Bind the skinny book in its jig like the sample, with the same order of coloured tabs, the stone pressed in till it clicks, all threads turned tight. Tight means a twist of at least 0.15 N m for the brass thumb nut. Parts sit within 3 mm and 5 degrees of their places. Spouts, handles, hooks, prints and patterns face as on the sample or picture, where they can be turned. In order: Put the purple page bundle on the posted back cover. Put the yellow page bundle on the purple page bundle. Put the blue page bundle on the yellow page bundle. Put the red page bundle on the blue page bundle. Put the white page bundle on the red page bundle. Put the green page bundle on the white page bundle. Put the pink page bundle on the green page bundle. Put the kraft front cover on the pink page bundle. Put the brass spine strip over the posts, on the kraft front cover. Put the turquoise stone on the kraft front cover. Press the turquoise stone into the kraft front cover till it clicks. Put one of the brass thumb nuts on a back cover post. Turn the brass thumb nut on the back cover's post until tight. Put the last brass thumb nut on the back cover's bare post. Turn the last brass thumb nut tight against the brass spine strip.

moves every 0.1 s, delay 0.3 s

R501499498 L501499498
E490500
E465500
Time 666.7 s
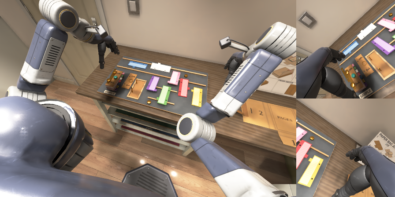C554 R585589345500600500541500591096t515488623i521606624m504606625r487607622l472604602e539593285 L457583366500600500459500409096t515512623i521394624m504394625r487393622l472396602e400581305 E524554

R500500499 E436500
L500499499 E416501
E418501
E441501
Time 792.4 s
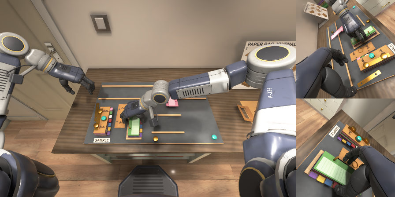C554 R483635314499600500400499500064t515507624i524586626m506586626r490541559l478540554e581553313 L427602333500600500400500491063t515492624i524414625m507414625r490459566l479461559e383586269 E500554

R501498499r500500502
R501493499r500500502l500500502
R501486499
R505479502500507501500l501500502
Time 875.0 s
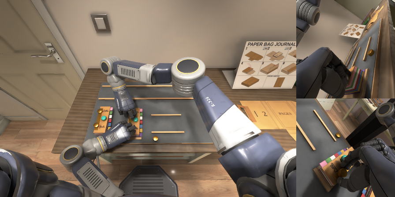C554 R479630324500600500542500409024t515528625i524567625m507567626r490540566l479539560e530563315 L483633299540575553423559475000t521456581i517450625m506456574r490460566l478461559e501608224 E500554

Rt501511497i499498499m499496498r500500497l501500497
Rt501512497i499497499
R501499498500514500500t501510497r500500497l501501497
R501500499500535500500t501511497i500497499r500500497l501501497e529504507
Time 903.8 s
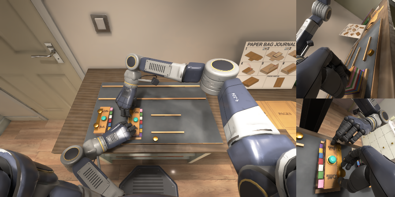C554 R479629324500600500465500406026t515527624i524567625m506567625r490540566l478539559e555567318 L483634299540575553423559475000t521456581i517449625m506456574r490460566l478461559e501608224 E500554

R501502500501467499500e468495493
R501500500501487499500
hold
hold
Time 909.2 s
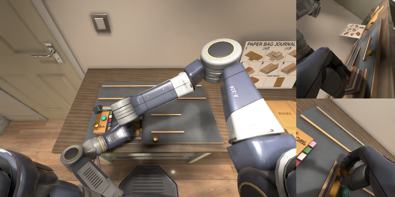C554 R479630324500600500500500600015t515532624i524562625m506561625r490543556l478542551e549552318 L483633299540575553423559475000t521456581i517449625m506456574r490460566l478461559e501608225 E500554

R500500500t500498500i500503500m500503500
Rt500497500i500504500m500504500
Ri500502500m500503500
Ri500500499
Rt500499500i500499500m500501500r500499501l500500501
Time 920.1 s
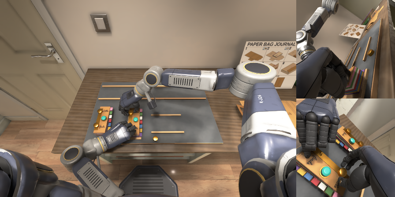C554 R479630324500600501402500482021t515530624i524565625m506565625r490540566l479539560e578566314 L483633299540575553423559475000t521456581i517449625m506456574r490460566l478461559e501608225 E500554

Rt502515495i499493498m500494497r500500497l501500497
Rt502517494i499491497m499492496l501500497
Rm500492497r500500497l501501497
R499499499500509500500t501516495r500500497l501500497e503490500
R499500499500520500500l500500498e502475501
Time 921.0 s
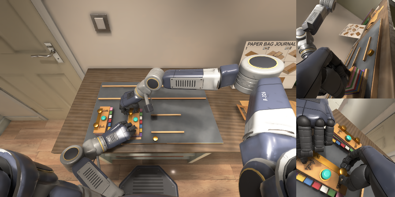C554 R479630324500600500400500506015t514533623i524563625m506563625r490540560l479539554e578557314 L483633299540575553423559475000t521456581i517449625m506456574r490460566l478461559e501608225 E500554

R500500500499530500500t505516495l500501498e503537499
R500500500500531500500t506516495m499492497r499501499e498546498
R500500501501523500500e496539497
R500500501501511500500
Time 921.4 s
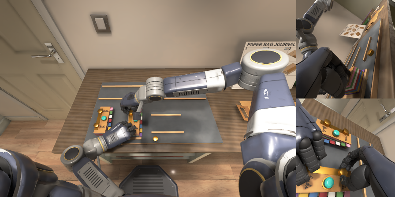C554 R479631323500600500409501542015t512533623i524562624m506564625r490541558l479540552e578556314 L483634299540575553423559475000t521456581i517449625m506456574r490460566l478461559e501608225 E500554

Rt507516495r500501499l500501500
hold
hold
R500500501500513500500
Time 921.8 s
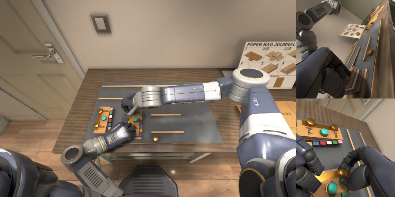C554 R479631324500600500423500564015t513533624i524562624m506563625r490542557l478541551e578571313 L483634299540575553423559475000t521456581i517449625m506456574r490460566l478461559e501608225 E500554

R500500500500534500500e475513505
R500501500500548499500
R499501500500555499500e446515507
R498500499500549500500t507516495i498491498m500497499r500501499
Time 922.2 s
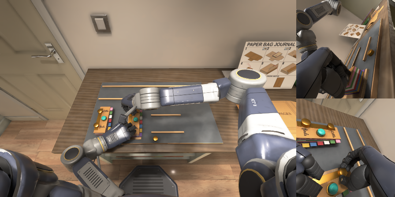C554 R479631324500600500440500580015t513533624i524563625m505562624r490542556l478542551e573574314 L483634299540575553423559475000t521456581i517449625m506456574r490460566l478461559e500608225 E500554

R498500499501527500500
Rt510516495i498491497
R499501500500501499500
Li500500499
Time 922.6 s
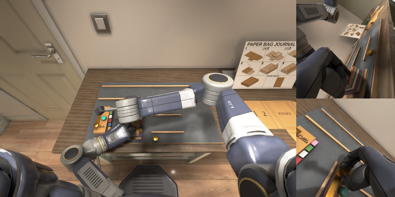C554 R479630324500600500497500600014t511533623i524563625m505560623r490543556l478542551e558578316 L483633299540575553423559475000t521456581i517449625m506456574r490460566l478461559e501608225 E500554

hold
Rt504510497i499494498m500498499
Rt501502500i500499500m500499500
Rt500499500i500501500m500501500
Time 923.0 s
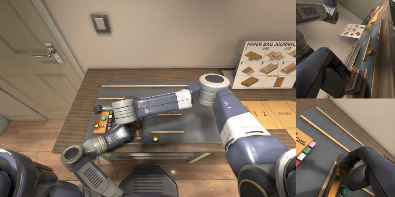C554 R479630324500600501500499600014t514533624i524563625m505560624r490543556l478542551e555579316 L483633299540575553423559475000t521456581i517449625m506456574r490460566l478461559e500608225 E500554

Rt500498500i500503500m500503500
Rt501498500i500504500m500504500
hold
Ri499500500m500501500
Ri500499500
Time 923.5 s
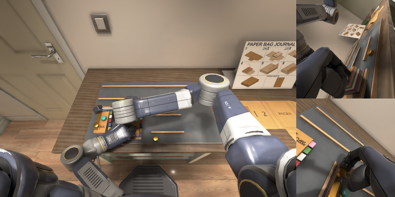C554 R479630324500600501500499600020t513529624i524565625m505562624r490543556l478542551e555579316 L483633299540575553423559475000t521456581i517449625m506456574r490460566l478461559e501608225 E500554

R500499499500492500500
R500497499500472500500t500498499m500501500r500499502l500499501e530490501
R501495499499454500500t500498500i500501500m501502501r500496503l501498505
R501494499499447500500t501498500r500498506l500499503e552480495
R501495499500448501500m501502501r500499504l501498503e545476493
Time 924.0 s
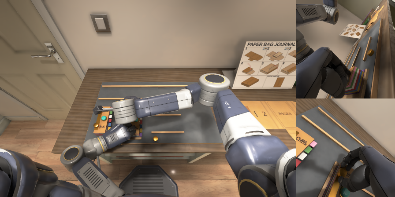C554 R479630324500600500490500599022t514529624i524566625m505564624r490543556l478542551e560577316 L483633299540575553423559475000t521456581i517449625m506456574r490460566l478461559e501608225 E500554

R500497499500453501500r500500503l501498503e533474494
R500499499500457501500r500501504e520473496
R499499500500462501500l500500502e508466500
R499499501500467501500r500500502l500500502e502477501
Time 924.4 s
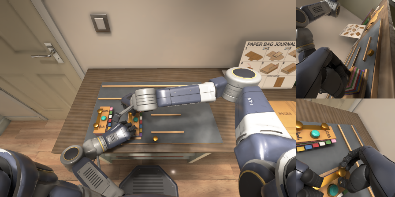C554 R479629323501600500425501566025t515527624i524567625m506566625r490540561l478539555e578568314 L483633299540575553423559475000t521456581i517450625m506456574r490460566l478461559e500608225 E500554

R499498501500469501500r500500502
R500499501500467501500r500499501l500500501
R500500500500463500500l500501501
R499499499500460500500e481523504
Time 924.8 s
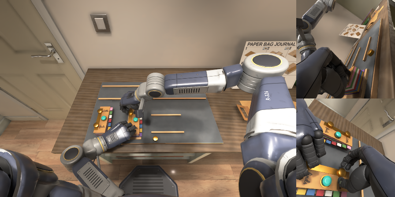C554 R479629323501600500403501523026t515526624i524567625m507567625r490541565l478539558e580559314 L483633299540575553423559475000t521456581i517449625m506456574r490460566l478461559e501608225 E500554

R499499498500455500500
R499500499500450500500e459509509
R499501499500447500500
R499500500500447500500e444497507
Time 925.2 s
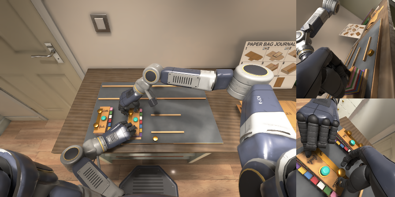C554 R479628324500600500405500470026t515526624i524567625m507567625r490540566l478539559e576569314 L483633299540575553423559475000t521456581i517450625m506456574r490460566l478461559e500608225 E500554

R500501499500447500500
R500502499501447500500e442491499
R500504499501447499500
R501505500501447499500
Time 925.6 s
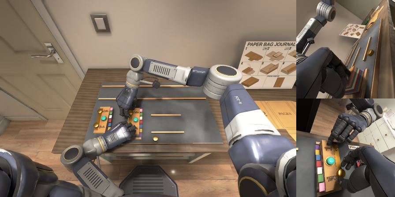C554 R479629324500600499461499408026t515526624i524567625m507567625r490540566l478539560e551570317 L483633299540575553423559475000t521456581i517449625m506456574r490460566l478461559e501608224 E500554

R501503500501462499500e466493492
R501500500501484500500
hold
hold
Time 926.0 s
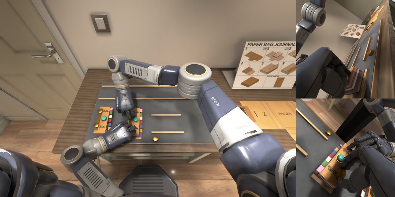C554 R479630323500600499529499404026t515526624i524567625m507567625r490540566l478539560e534568315 L483634299540575553423559475000t521456581i517449625m506456574r490460566l478461559e501608225 E500554

R500500500501500499500
hold
R500500499t500504500i499496500m500496500
hold
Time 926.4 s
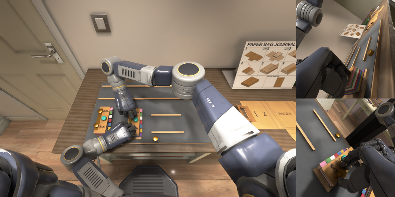C554 R479630324499600500542500409026t515526624i524567625m507567625r490540566l478539560e530567315 L483634299540575553423559475000t521456581i517449625m506456574r490460566l478461559e501608225 E500554

Rt500504500m500495500
Rt500501500i500501500m499500500
Rt501504499i500500499m500499499r500500499l501500499
Rt501506499i500499500m500498499r500500497l501500497
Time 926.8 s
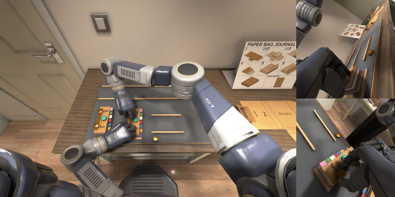C554 R479630324500600500542500409021t515529624i524564625m507564625r490540566l478539560e530567314 L483634299540575553423559475000t521456581i517449625m506456574r490460566l478461559e501608225 E500554

R501500499500506500500i500498500 Li500501499
R501501499500525500500r500500497l500500497
R501501499500543500500t500506499i500498500m500497500r500500497l500500498e538508508
R501500500500551501500l500500498
R501499499500552501500m500496499r500501498l500501498e555508505
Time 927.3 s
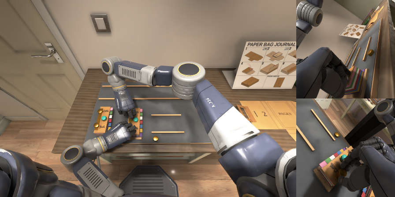C554 R479630324501600500534500406018t515530624i524563625m506563625r490540563l479539557e531567315 L483634299540575553423559475000t521456581i517449625m506456574r490460566l478461559e501608225 E500554

R501499499500552501500t503506498i499497499r500501498
R501499499500552500500t503507498m500495498l500501498e556506496
R500499499500552500500t504507498r500501499
R500499500500551501500e547497491
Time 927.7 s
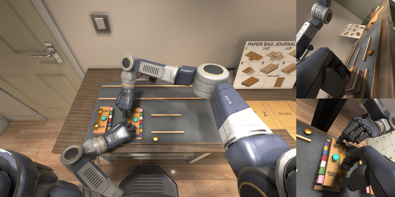C554 R479631324501600501462501407017t513531624i524563625m507563626r490540560l479540554e550571317 L483633299540575553423559475000t521456581i517450625m506456574r490460566l478461559e501608224 E500554

R500499500501548501500
R500499499501545501500e526471496
R500500499500539501500
R501500499500533501500e505463500
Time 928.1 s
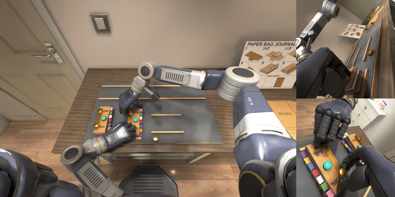C554 R479631324501600500409501459017t514531624i524563625m507563626r490541559l478541553e571572315 L483633299540575553423559475000t521456581i517450625m506456574r490460566l478461559e501608225 E500554

R500500499500530500500e498471501
R500500499500530500500e500499501 Li500500499
R500500498500532500500e502525499 Le499501500
R500500499500534500500e498542498
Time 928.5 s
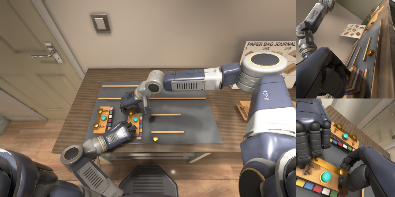C554 R479631324500600500401500513017t515531624i524563625m507563626r490542559l478541553e579559314 L483634299540575553423559475000t521456581i517450625m506456574r490460566l478461559e501608225 E500554

R500499500501530500500t504506499m499494498r499501499e495544497
R500499501501517500500t502504500i500498500m499494498
R501500501500506500500
hold
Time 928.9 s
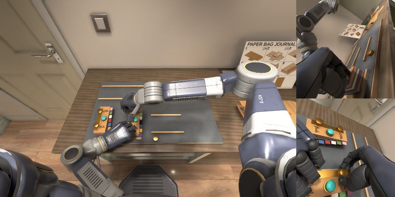C554 R479631323500600500417500556017t516531624i523562625m507564626r490542559l478541553e579565314 L483633299540575553423559475000t521456581i517449625m506456574r490460566l478461559e501608225 E500554

Rt499504499m500496498r500500501l501500501
R500500499500508499500t499507498i499496499m500495498r500499501
R500500499500527499500t499510497i499495498m500493497r500500499l500501500
R500500499500544500500t500511497i499494498l500501499
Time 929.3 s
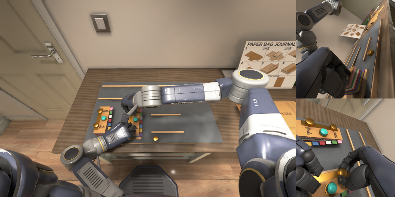C554 R479630324500600500423500564017t517531625i524563625m506562625r490542558l478541553e578572313 L483633299540575553423559475000t521456581i517449625m506456574r490460566l478461559e501608225 E500554

R500500500501553500500r500501498l500501498e451517506
R499500500501553500500t504514496i499493498m499491496r500501498
R498499499501534500500t505516495i498492498
R499500499t508517495 Li500499500
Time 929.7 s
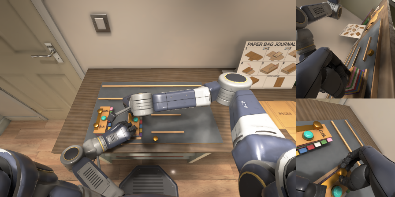C554 R479631324500600500460500592016t513532624i524563625m506562625r490542558l478541553e570577314 L483633299540575553423559475000t521456581i517449625m506456574r490460566l478461559e501608225 E500554

R500500499500502499500t507515496m500494498
Rt508514496
Rt507513496i499493498m500495498
Rt506511497i499494498
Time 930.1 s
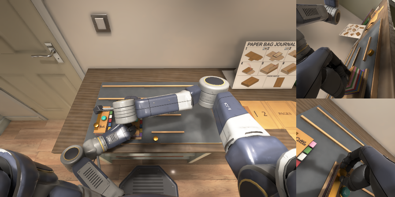C554 R479630324500600501500499600015t512532624i524562625m505560624r490543556l478542551e556581315 L483633299540575553423559475000t521456581i517449625m506456574r490460566l478461559e501608225 E500554

Rt505510497m501496498
Rt502505499i499497499m500498499
Rt499500500i499500500m500499500
Rt499499500i500502500m499501500
Rt500498500i500503500m500503500 Li500500499
Rt501497500i500504500m500504500
Rt501497500m500504500
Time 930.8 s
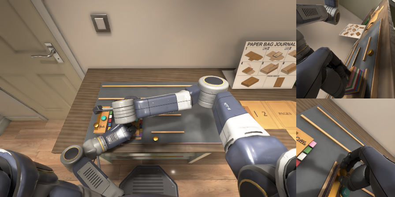C554 R479630324501600500500500600017t514530625i524563625m505561625r490543556l478542551e555581315 L483633299540575553423559475000t521456581i517449625m506456574r490460566l478461559e501608225 E500554

Rr500499502l500499501
Rm501502500r500500504l500500503
R500499500500488500500r500498506l500499504
R500496500500467500500r500499503e535487501
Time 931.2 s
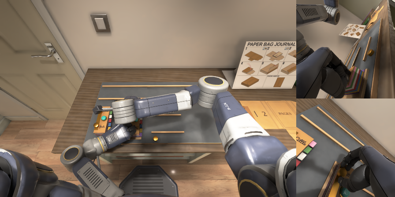C554 R479630324501600500500500600025t514527625i524567625m505566625r490543556l478542551e555581315 L483633299540575553423559475000t521456581i517449625m506456574r490460566l478461559e501608225 E500554

R501494500500453500500r500500502l501497504e549480499
R501495499499448500500r500500502l501498503e551480495
R500496498499449500500l501499503e543478494
R500497499500454501500r500500502e531474495
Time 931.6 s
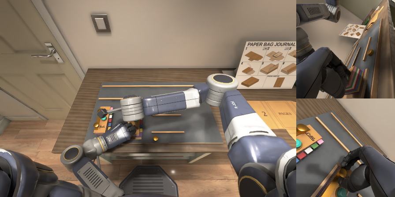C554 R479630324501600500469500595026t514527624i524568626m506567625r490541562l478540555e562579315 L483633299541575553423559475000t521456581i517449625m506456574r490460566l478461559e501608225 E500554

R500499499500458501500r500500502e520471497
R500499500500462501500l500500501e508468500
R499499501500466501500r500499501e502480501
R499498501500468501500r500499501
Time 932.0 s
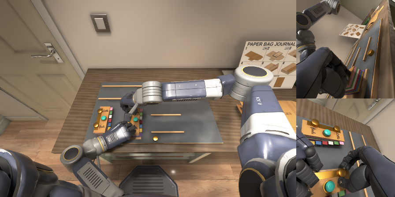C554 R479629323501600500414501551026t514527624i524568626m506567625r490541564l479539559e578569313 L483633299540575553423559475000t521456581i517449625m506456574r490460566l478461559e500608225 E500554

R499498500499466500500
R500500500499462500500
R499500499500458500500e479523504
R499500499500453500500
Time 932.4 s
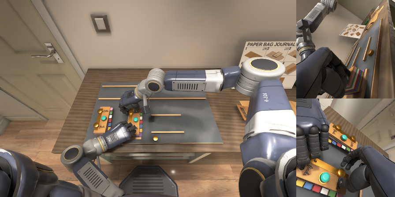C554 R479629324501600500400501495026t514527624i524568626m506567625r490540566l478539559e579565313 L483634299540575553423559475000t521456581i517449625m506456574r490460566l478461559e500608225 E500554

R499500499500449500500e457505509
R500500499500447500500
R500500500501447500500e445494506
R500502499500447500500
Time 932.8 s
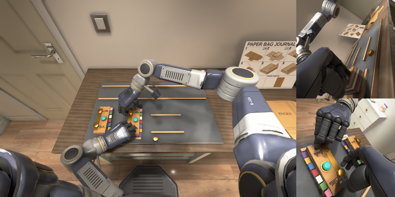C554 R479628324501600500420500440026t514527624i524568626m506567625r490540566l478539559e571572315 L483633299540575553423559475000t521456581i517449625m506456574r490460566l478461559e500608225 E500554

R500503499500447499500e442491497
R500504500501447499500
R500504500501450500500
R500502500501468499500e473493492
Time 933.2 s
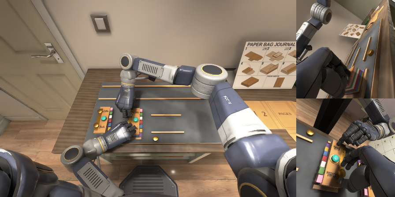C554 R479629323500600499486499401026t514527624i524568626m506567625r490540566l478539559e549571317 L483634299540575553423559475000t521456581i517449625m506456574r490460566l478461559e501608224 E500554

hold
hold
R501501500500500500500
R501500499
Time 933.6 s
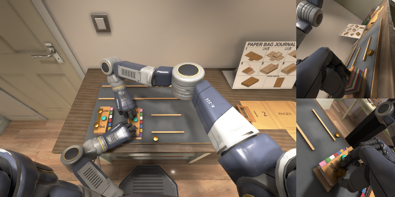C554 R479630324500600500542500409026t514527624i524568626m506567625r490540566l478539559e531568315 L484634299540575553423559475000t521456581i517449625m506456574r490460566l478461559e501608225 E500554

Rt501505500i499495500m500497500
Rt501506500i499494500m500496500
Ri500494500m500496500
Rt500503499i500499499m500501500
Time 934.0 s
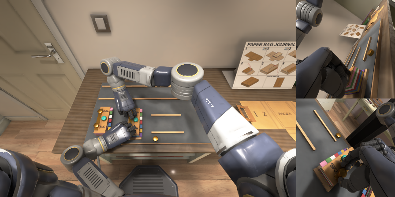C554 R479631324500600500543500410026t514527624i524568626m506567625r490540566l478539559e530567314 L483634299540575553423559475000t521456581i517449625m506456574r490460566l478461559e501608224 E500554

Rt501507498i500498499m500499499r500500498l501501498
Rr500500497
R500500499500504500500t501507498i499497499m500497499l501500497
R501500499500521500500r500500497l500500498
R501501499500540500500m500498500r500500497l500500498e537508507
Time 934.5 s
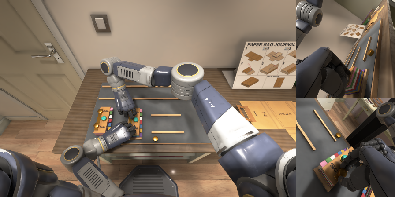C554 R479631324500600500542500409019t515530624i524563625m506564625r490540565l479539558e530567314 L483634299540575553423559475000t521456581i517449625m506456574r490460566l478461559e501608224 E500554

R501500499500550501500l500500498
R501500499500552501500r500501497l500501498e556509505 Li501501499
R500499499500552501500i500498500l500501498
R501499499500551500500e554506497
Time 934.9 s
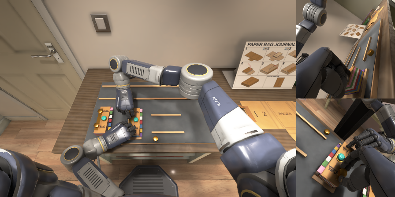C554 R479631324500600500494501400018t514531624i523562625m506564625r490540561l479539555e543570317 L483633299540575553423559475000t521456581i517449625m506456574r490460566l478461559e501608224 E500554

R500499499500551500500
R500500499500551500500t503505499r500501499e548498491
R500500500500549501500i499497499m500496498
R500499500500545501500e528477495 Li500500499
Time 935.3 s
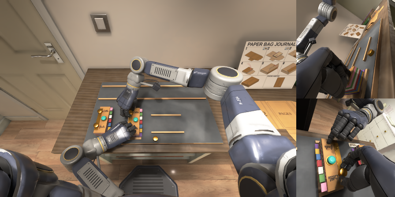C554 R479631324501600501426501433017t514531624i524562625m506564625r490541559l478540553e566573316 L483633299540575553423559475000t521456581i517449625m506456574r490460566l478461559e501608224 E500554

R499499500500540500500
R500500500500535500500e505463501
R500500499500532500500e501472501 Li500500499
R500500500500531500500e501496500 Le500503500
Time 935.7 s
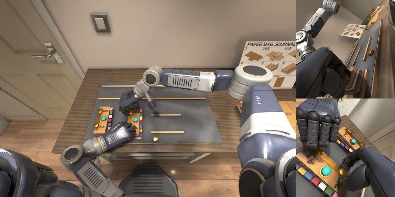C554 R479631324501600500401501487017t515531624i524563625m507564625r490542558l478540553e578568314 L483633299540575553423559475000t521456581i517450625m506456574r490460566l478461559e500608225 E500554

R500500500500533500500e503525498
R500500500500535500500e498543497 Li500501499
R500500501501531500500t500504499e494537498
R500499501501518500500
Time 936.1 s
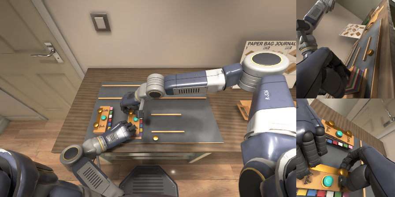C554 R479630323501600500406501534017t516531624i524563625m507564625r490542558l478540553e579558314 L483633299540575553423559475000t521456581i517449625m506456574r490460566l478461559e501608225 E500554

Rm499495498
hold
hold
R501500500500522500500t500507499i499496499e486518500
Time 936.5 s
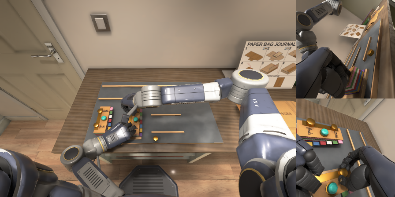C554 R479630323500600500423500564017t515531624i524562625m506564625r490542558l478540553e578572313 L483633299540575553423559475000t521456581i517449625m506456574r490460566l478461559e501608225 E500554

R501500500500544500500t501513497i499493498m500494498
R500500500500554500500t501515496i499491498m500493498l500501499e451522505
R499500500500555499500t503516495i498490497m500492497r499501498l500501498 Li500500499
R499500499501539499500t505517495m500494498
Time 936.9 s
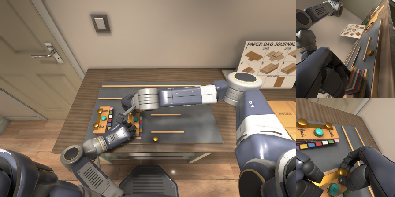C554 R479631324500600500447500585016t514532624i524563625m506563624r490542558l478540553e571578313 L483633299540575553423559475000t521456581i517450625m506456574r490460566l478461559e501608225 E500554

R499500499501516499500t508515495m500496498
Rt510514496i498493498
Rt510513496i498494498m500496498
Rt507511497m500496499
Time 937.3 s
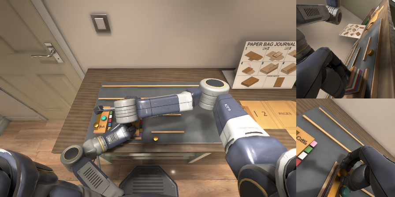C554 R479630324500600500499500600014t510532624i524562625m506561624r490543556l478541551e557583314 L483633299540575553423559475000t521456581i517449625m506456574r490460566l478461559e501608225 E500554

Rt501505499i499497499m500498500
Rt497500500i500501500m500501500
Rt497499500i500502500m500501500
Rt498498500i500503500m500503500
Rt499497499i500503500m500504500
